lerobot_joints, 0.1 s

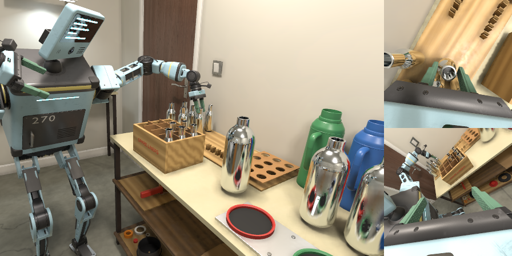R joints 149 58 -88 107 -27 62 -10, 437 -123 392, -6 88 -48, 84 -21 -50, 110. L joints 70 116 -52 85 118 -62 -17, 348 730 168, 35 6 -94, 18 -98 1, 47. Torso joints 336. Base. Camera 1337 -351 542, -66 68 -32, 70 71 8
{"right_j1.pos": 149.0, "right_j2.pos": 57.9, "right_j3.pos": -88.1, "right_j4.pos": 107.1, "right_j5.pos": -27.4, "right_j6.pos": 61.8, "right_j7.pos": -9.7, "right_grip.pos": 100, "left_j1.pos": 70.5, "left_j2.pos": 116.1, "left_j3.pos": -52.5, "left_j4.pos": 85.0, "left_j5.pos": 117.6, "left_j6.pos": -62.0, "left_j7.pos": -17.0, "left_grip.pos": 43, "t1.pos": 335.9, "forward.pos": 0.0, "left.pos": 0.0, "turn_left.pos": 0.0}

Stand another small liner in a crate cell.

{"right_j1.pos": 149.0, "right_j2.pos": 57.9, "right_j3.pos": -88.1, "right_j4.pos": 107.1, "right_j5.pos": -27.4, "right_j6.pos": 61.8, "right_j7.pos": -9.7, "right_grip.pos": 100, "left_j1.pos": 70.5, "left_j2.pos": 116.1, "left_j3.pos": -52.5, "left_j4.pos": 85.0, "left_j5.pos": 117.6, "left_j6.pos": -62.0, "left_j7.pos": -17.0, "left_grip.pos": 18, "t1.pos": 335.9, "forward.pos": 0.1, "left.pos": -0.1, "turn_left.pos": 0.0}
